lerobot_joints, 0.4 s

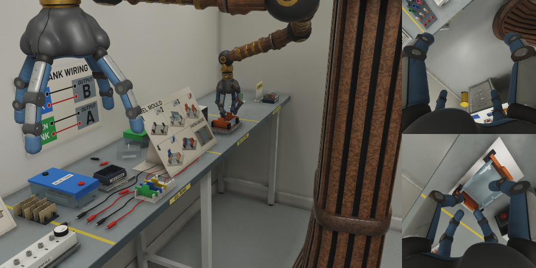R joints 94 70 -106 73 73 -73 -2, 437 -798 81, -7 0 -100, 97 -22 -6, 41, tips 0 -30 179, 72 0 179, 0 30 179, -32 0 179. L joints -5 93 79 118 -97 -98 -24, 403 632 499, 0 0 -100, 0 -100 0, 195, tips 0 110 179, 110 0 179, 0 -110 179, -110 0 179. Torso joints 562. Base. Camera 29 1175 702, 26 -90 -35, -96 -27 -2
{"right_j1.pos": 93.6, "right_j2.pos": 69.7, "right_j3.pos": -106.4, "right_j4.pos": 72.7, "right_j5.pos": 73.1, "right_j6.pos": -72.5, "right_j7.pos": -1.8, "right_grip.pos": 21, "right_thumb_x.pos": 0.0, "right_thumb_y.pos": -30.2, "right_thumb_z.pos": 179.3, "right_index_x.pos": 72.5, "right_index_y.pos": 0.0, "right_index_z.pos": 178.8, "right_middle_x.pos": 0.1, "right_middle_y.pos": 30.0, "right_middle_z.pos": 179.3, "right_ring_x.pos": -32.1, "right_ring_y.pos": -0.1, "right_ring_z.pos": 178.7, "left_j1.pos": -4.7, "left_j2.pos": 92.8, "left_j3.pos": 79.4, "left_j4.pos": 118.2, "left_j5.pos": -97.5, "left_j6.pos": -98.1, "left_j7.pos": -24.2, "left_grip.pos": 100, "left_thumb_x.pos": 0.0, "left_thumb_y.pos": 109.7, "left_thumb_z.pos": 178.9, "left_index_x.pos": 109.7, "left_index_y.pos": 0.0, "left_index_z.pos": 178.9, "left_middle_x.pos": 0.0, "left_middle_y.pos": -109.8, "left_middle_z.pos": 178.8, "left_ring_x.pos": -109.8, "left_ring_y.pos": 0.0, "left_ring_z.pos": 178.8, "t1.pos": 562.2, "forward.pos": 0.0, "left.pos": 0.0, "turn_left.pos": 0.0}

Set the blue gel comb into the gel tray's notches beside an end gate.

{"right_j1.pos": 93.7, "right_j2.pos": 69.8, "right_j3.pos": -106.4, "right_j4.pos": 73.0, "right_j5.pos": 73.1, "right_j6.pos": -72.7, "right_j7.pos": -1.7, "right_grip.pos": 21, "right_thumb_x.pos": 0.0, "right_thumb_y.pos": -30.1, "right_thumb_z.pos": 179.3, "right_index_x.pos": 71.5, "right_index_y.pos": 0.0, "right_index_z.pos": 178.5, "right_middle_x.pos": 0.3, "right_middle_y.pos": 30.4, "right_middle_z.pos": 179.9, "right_ring_x.pos": -36.5, "right_ring_y.pos": 0.0, "right_ring_z.pos": 178.1, "left_j1.pos": -4.7, "left_j2.pos": 92.8, "left_j3.pos": 79.4, "left_j4.pos": 118.2, "left_j5.pos": -97.5, "left_j6.pos": -98.0, "left_j7.pos": -24.2, "left_grip.pos": 100, "left_thumb_x.pos": 0.0, "left_thumb_y.pos": 109.7, "left_thumb_z.pos": 178.9, "left_index_x.pos": 109.7, "left_index_y.pos": 0.0, "left_index_z.pos": 178.9, "left_middle_x.pos": 0.0, "left_middle_y.pos": -109.8, "left_middle_z.pos": 178.8, "left_ring_x.pos": -109.8, "left_ring_y.pos": 0.0, "left_ring_z.pos": 178.8, "t1.pos": 562.2, "forward.pos": -0.1, "left.pos": -0.1, "turn_left.pos": 0.0}
